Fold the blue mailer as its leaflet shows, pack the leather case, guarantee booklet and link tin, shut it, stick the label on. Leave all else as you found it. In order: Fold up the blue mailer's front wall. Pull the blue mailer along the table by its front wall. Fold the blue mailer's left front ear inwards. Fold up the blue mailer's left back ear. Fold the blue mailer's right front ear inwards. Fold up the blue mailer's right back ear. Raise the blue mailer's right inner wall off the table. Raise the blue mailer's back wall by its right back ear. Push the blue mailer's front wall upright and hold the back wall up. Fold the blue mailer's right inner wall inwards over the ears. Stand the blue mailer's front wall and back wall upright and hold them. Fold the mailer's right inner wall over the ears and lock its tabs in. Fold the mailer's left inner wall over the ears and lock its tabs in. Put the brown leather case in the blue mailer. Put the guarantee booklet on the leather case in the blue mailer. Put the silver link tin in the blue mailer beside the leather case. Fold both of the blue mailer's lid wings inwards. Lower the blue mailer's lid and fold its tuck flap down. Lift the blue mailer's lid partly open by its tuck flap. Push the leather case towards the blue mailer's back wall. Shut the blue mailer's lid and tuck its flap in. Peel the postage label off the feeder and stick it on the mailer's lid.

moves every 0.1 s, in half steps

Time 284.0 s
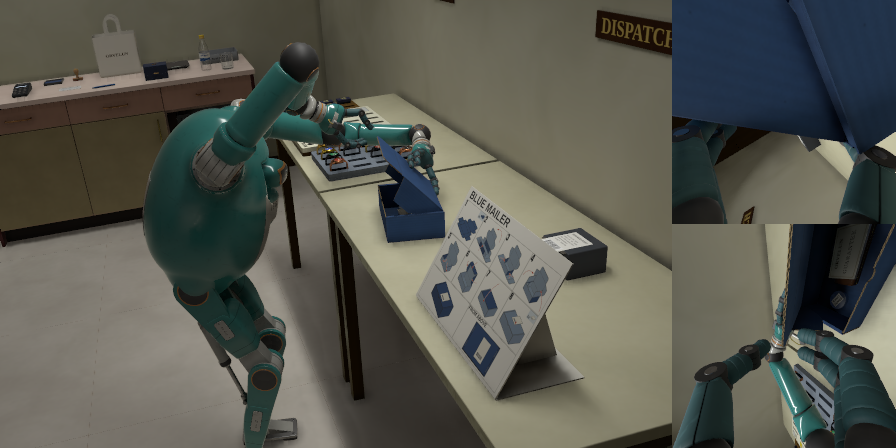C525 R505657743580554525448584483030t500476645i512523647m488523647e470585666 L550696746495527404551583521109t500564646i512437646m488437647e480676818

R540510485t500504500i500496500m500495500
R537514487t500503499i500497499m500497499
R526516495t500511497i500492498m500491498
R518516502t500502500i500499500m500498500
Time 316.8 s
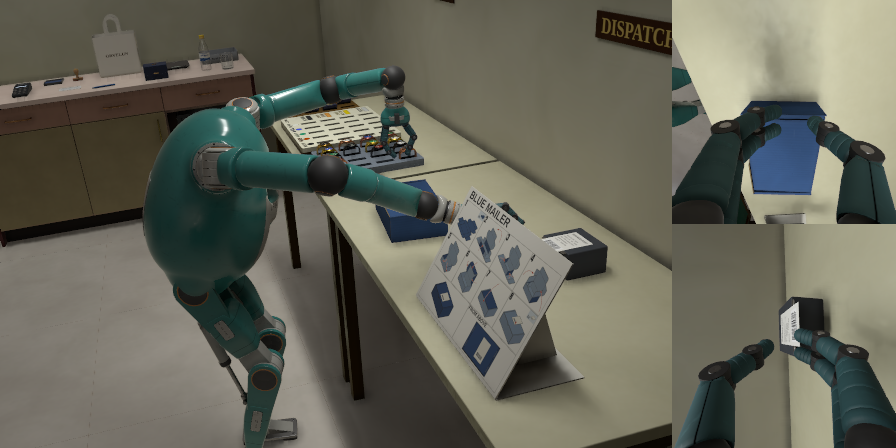C525 R594695646595528483470595491022t500480645i512519647m488519647e482641621 L531681769500600500600500509027t500534646i512490647m488490646e482640823

Lt500495500
Lt500495500
L500498500t500495500
Lt500495500
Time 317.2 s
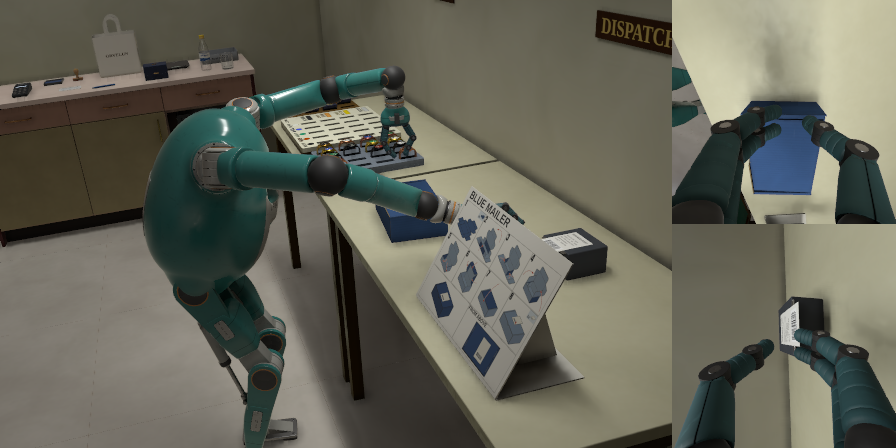C525 R594695646594528483470595491022t500480645i512519647m488519647e482641621 L531681769500600500600500509021t500528646i512490647m488490646e482640823

Lt500495500
Lt500495500
Lt500494500
Lt500494500
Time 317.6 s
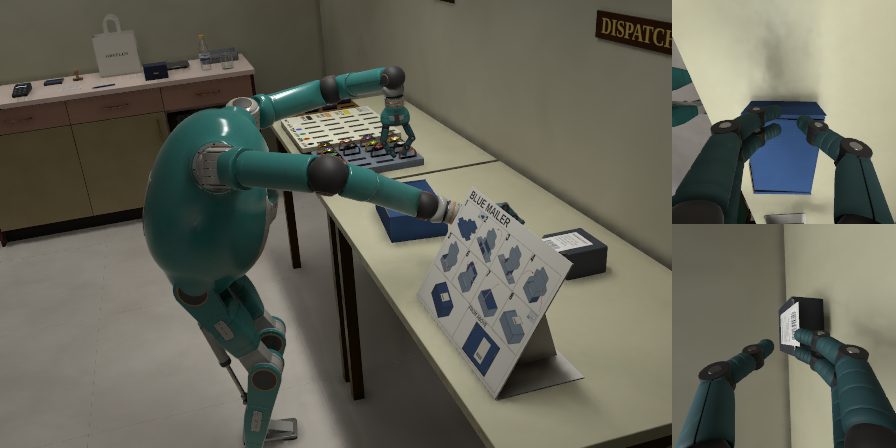C525 R594695646594528483470595491022t500480645i512519647m488519647e482641621 L531681769500600500600500509015t500522646i512490647m488490646e482640823

Lt500494500
Lt500494500
Lt500494500
R502502500 Lt500495500
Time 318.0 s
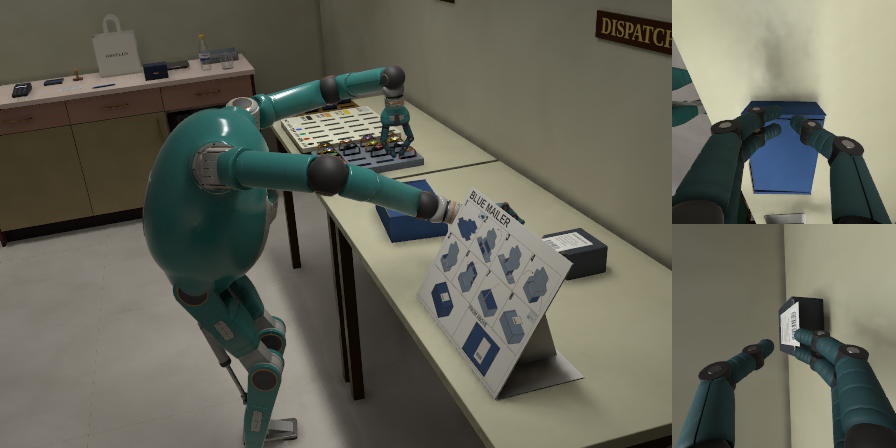C525 R594695646594528483470595491022t500480645i512519647m488519647e482641621 L531681769500600500600500509008t500515646i512490647m488490646e482640823

R517520490502500488500 Lt500496498i500504498m500504499
R534542479507500473500 Lt500498500i500501500m500500501
R545554476508500469500
R552544483506500471500t500502500i500497500m500497500 Lm500499501
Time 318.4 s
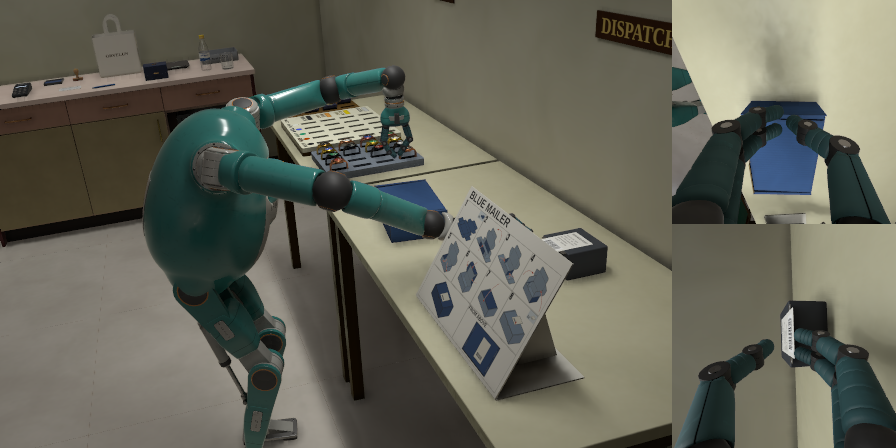C525 R601702643598514484485599496022t500480645i512519647m488519647e484655625 L531681769500600500600500509003t500511645i512491646m488490647e482640823

R548528496504500481500t500505500i500495500m500495500 L500500500i500499500
R543510506501500492500i500495500m500495500
R529498506t500505500i500495500m500495500 L500500500
R510500503t500505500i500495500m500495500
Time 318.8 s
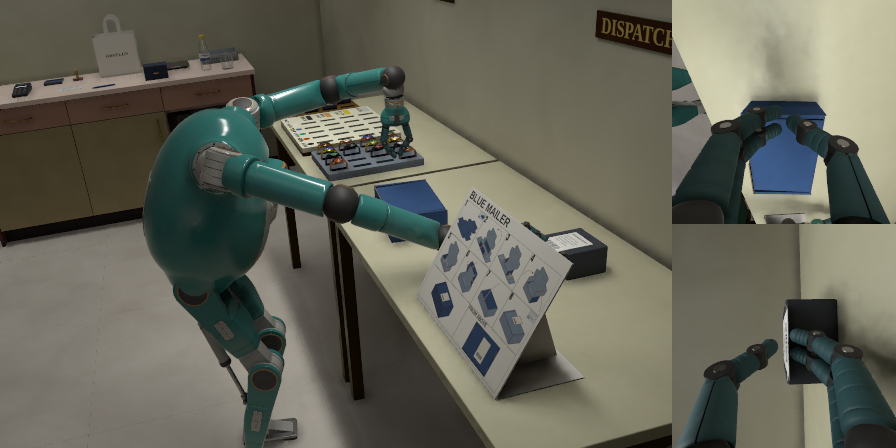C525 R610705643599506484493600498012t500485645i512514647m488514647e488666636 L531681769500600500600500509004t500511646i512490647m488490647e482640823

Rt500505500i500495500m500495500
Rt500505500i500495500m500495500
Rt500505500i500495500m500495500
Rt500505500i500495500m500495500
